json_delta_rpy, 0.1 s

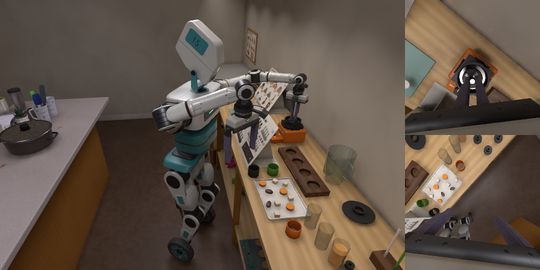R 430 -360 362, 0 0 -100, -42 -91 0, 128. L 534 441 166, 0 0 -100, 97 -24 0, 15. Base. Camera 667 -1151 932, -39 76 -51, 90 44 -2

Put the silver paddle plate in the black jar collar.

{"left": {"grip": 0.00}}
